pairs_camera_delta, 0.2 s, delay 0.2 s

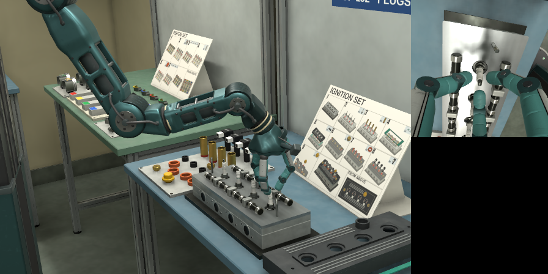R 160 122 1431, 6 94 33, -99 10 -10, 24, tips 0 -20 152, 17 10 152, -18 10 152. Base. Camera 715, -6 -94 -33

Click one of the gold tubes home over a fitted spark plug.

position x=-18 y=-52 z=+57 rotation rx=-0.9 ry=-12.6 rz=-3.7 grip=+16 thumb thumb_x=+0 thumb_y=-8 thumb_z=+0 index index_x=+7 index_y=+4 index_z=+0 middle middle_x=-7 middle_y=+4 middle_z=+0
